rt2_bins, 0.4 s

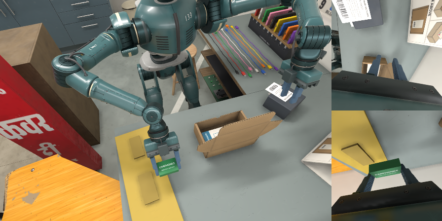R 601 -227 100, 61 -5 -79, 8 100 0, 69. L 555 260 208, 22 -2 -98, 97 -8 22, 33. Base. Camera 801 -260 724, -57 15 -81, 34 94 -7

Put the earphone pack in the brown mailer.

0 76 181 141 128 128 128 101 128 128 128 128 128 128 179 128 128 128
